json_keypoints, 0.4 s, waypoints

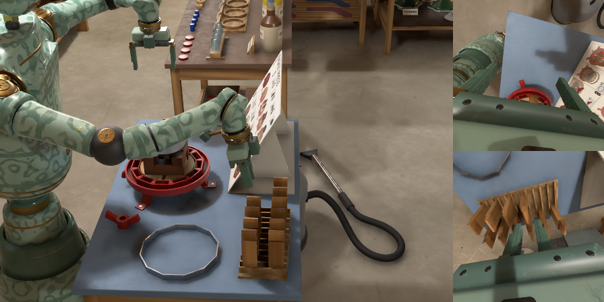R 668 -305 981, 20 -3 -98, 17 99 0, 24. L 407 243 1056, 0 0 -100, 99 -11 0, 110. Base. Camera 602 -1648 1915, 1 85 -53, 100 -4 -4
{"right": {"points": [644.1, -301.5, 1098.8, 663.8, -326.7, 981.1, 671.2, -283.6, 981.3]}, "left": {"points": [406.8, 242.3, 1176.1, 471.5, 235.5, 1056.1, 342.4, 250.1, 1056.1]}, "base": [0.0, 0.0, 0.000]}

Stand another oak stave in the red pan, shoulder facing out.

{"right": {"points": [652.1, -309.6, 1082.5, 673.7, -335.1, 965.2, 680.7, -292.0, 965.2]}, "left": {"points": [406.4, 243.1, 1176.5, 471.8, 235.0, 1057.0, 342.7, 250.6, 1056.0]}, "base": [0.2, -0.2, -0.001]}
